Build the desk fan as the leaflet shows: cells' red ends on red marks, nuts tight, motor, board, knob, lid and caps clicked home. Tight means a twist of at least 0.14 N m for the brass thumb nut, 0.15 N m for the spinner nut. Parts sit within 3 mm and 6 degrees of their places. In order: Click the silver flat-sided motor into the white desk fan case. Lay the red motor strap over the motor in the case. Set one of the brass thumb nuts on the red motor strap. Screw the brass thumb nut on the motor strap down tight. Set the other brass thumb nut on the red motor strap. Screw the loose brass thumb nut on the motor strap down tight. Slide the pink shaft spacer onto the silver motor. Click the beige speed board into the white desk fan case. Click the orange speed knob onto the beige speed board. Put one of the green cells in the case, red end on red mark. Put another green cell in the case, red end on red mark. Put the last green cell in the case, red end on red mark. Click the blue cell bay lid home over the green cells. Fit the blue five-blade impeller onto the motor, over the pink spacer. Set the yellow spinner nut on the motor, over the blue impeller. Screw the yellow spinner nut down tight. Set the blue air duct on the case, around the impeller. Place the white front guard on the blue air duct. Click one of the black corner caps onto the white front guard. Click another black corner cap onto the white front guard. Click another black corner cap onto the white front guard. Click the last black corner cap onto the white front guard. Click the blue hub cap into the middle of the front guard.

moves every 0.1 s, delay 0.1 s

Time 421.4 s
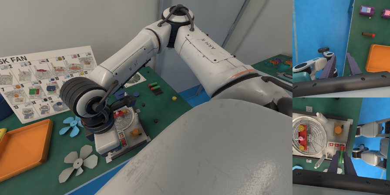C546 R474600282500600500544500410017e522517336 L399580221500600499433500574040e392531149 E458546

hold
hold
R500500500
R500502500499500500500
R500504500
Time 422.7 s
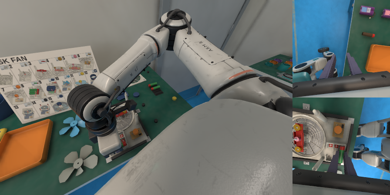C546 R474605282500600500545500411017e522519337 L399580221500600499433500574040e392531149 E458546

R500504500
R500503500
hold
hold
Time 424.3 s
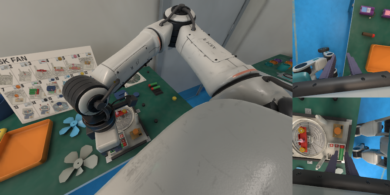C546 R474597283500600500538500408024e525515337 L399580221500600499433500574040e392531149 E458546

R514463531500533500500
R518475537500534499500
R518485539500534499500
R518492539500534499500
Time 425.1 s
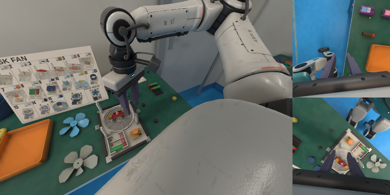C546 R488579313500600499442500419044e558510339 L399580221500600499433500574040e392531149 E458546

R517500536500534499500
R517500536500534499500
R516500536501533499500
R516500536501533499500
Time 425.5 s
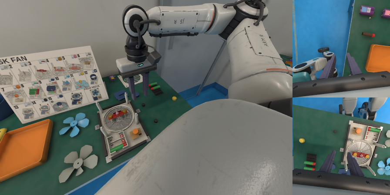C546 R495579329500600499409500458044e570514338 L399580221500600499433500574040e392531149 E458546

R517500536501534500500e516502495
R517500537501534500500e514503496
R517500537501533500500e511505497
R517502538500533499500
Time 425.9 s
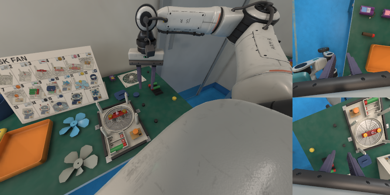C546 R502579345500600499400500509044e577516336 L399581221500600499433500574040e392531149 E458546

R518502540500534499500
R518506541501534500500
R519513541501534500500
R518524538501533500500
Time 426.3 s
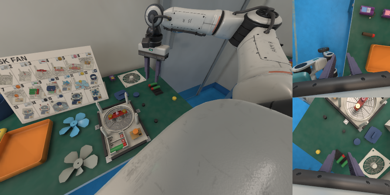C546 R510580362500600499418500557044e580518335 L399580221500600499433500574040e392531149 E458546

R514536533501531499500
R509539523501525500500e497507503
R505535511501516500500
R501524503501508500500
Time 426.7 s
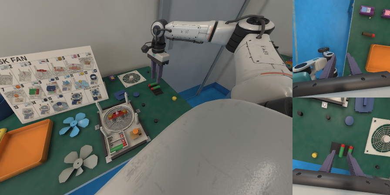C546 R517594376500600499452501588044e580522336 L399580221500600499433500574040e392531149 E458546

R500511500
R499502500
hold
R500500500500500500500
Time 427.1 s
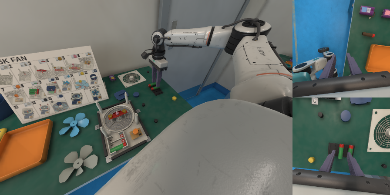C546 R517600377500600500459500591044e580524337 L399580221500600499433500574040e392531149 E458546

R500505499500499500488
R500514499500497500500
R501520499
R500519500
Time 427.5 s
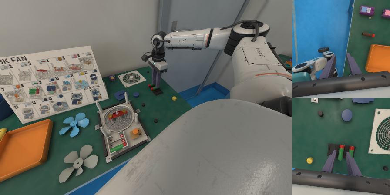C546 R517604377500600500456501590032e580525337 L399580221500600499433500574040e392531149 E458546

R500512500
R500505500
hold
hold
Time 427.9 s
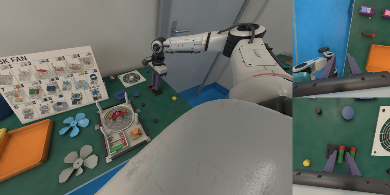C546 R517609377500600500456500590032e579526337 L399580221500600499433500574040e392531149 E458546

R500500500500500500468
hold
hold
hold
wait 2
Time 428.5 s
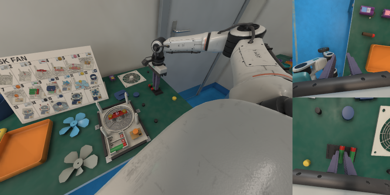C546 R517609377500600500456500590017e579526337 L399580221500600499433500574040e392531149 E458546

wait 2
R500485499500496500500
R499469498500491501500
R496456494501482501500
R493451488502473501500
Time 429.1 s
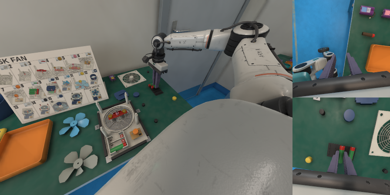C546 R517602376499600500451500587017e580525337 L399580221500600499433501574040e392531149 E458546

R489454480502469501500e503487496
R485462473501467502500e502487496
R481472467501466502500
R480482464501467502500
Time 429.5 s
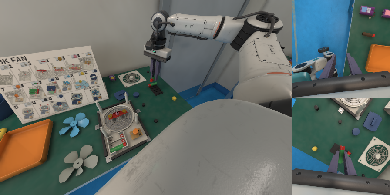C546 R512583368497600502418496556017e582520335 L399580221500600499433501574040e392531149 E458546

R479490463500467503500
R479495463500467503500
R480499462499467503500
R480500463499467503500
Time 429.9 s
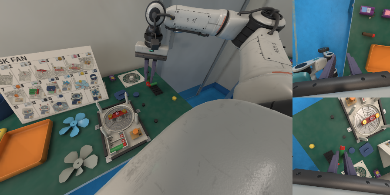C546 R503577352492600501401492509017e581518335 L399580221500600499433501574040e392531149 E458546

R480500464499467503500e490494503
R481500464499467503500e488493503
R481499463498467503500e485494504
R481500463497467502500e482495505
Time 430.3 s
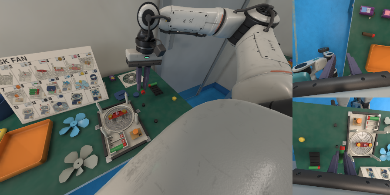C546 R495577336489599496410488459017e577516336 L399581221500600499433500574040e392531149 E458546

R482500463497466502500e478494505
R482500463497466502500
R481499462497467502500
R481500461497467502500
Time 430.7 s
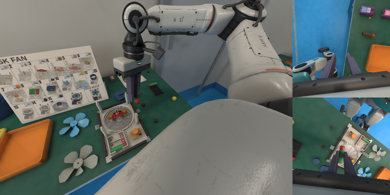C546 R486577320491599487442484420017e567514338 L399580221500600499433500574040e392531149 E458546

R481502461497467502500
R481506460497467501500
R481514460497467500500
R482522462497467500500e452505498
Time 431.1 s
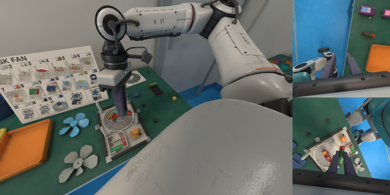C546 R478578302498598480489480403017e550512340 L399580221500600499433500574040e392531149 E458546

R485533468496469500500e457513498
R490542477497472500500e464521499
R495540487498480501500e477522500
R498531495499489501500e488515500
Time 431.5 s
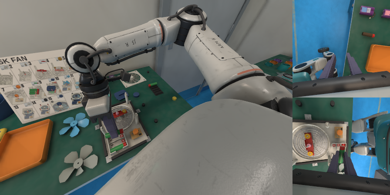C546 R472592288510597477534475409017e531518339 L399580221500600499433500574040e392531149 E458546

R500517499e497509501
hold
R500500501
hold
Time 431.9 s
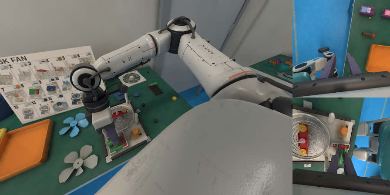C546 R471601287511597477543474413017e527523339 L399580221500600499433501574040e392531149 E458546

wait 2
R500500500
R500502500
R501503500
R501504500
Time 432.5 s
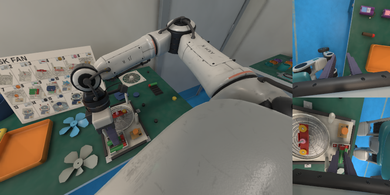C546 R471601287511597477543475413017e527523340 L399580221500600499433500574040e392531149 E458546

R500505501
R500505500
R500504500
R500504500
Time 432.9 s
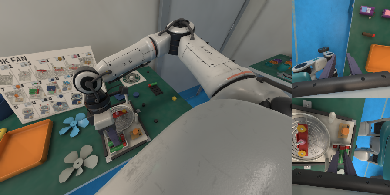C546 R471603287511597477543475413017e527524340 L399580221500600499433500574040e392531149 E458546

R500505500
R500505500
R500504500
hold
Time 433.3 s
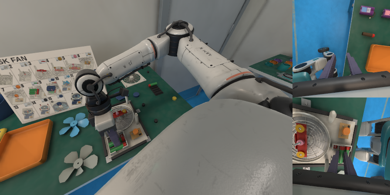C546 R471605287511597477543475413017e527525340 L399580221500600499433500574040e392531149 E458546

hold
R500500500500500500510
R500500500500500500507
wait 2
R500498501
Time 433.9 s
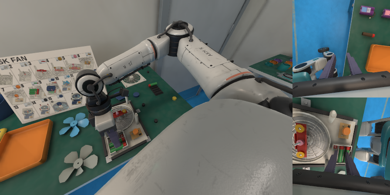C546 R471605287511597477543474413027e527525340 L399580221500600499433500574040e392531149 E458546

R501488504500502500500
R504478510500506500520
R510479524501516500500
R514486537502527500500
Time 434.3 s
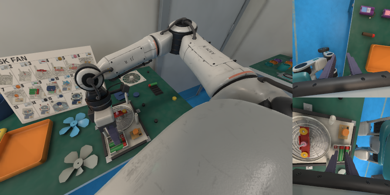C546 R472600289510597477539475412024e530523340 L399580221500600499433500574040e392531149 E458546

R516492541503532500500
R515496540503533500500e544495501
R514499537503533500500
R513500535503532499500
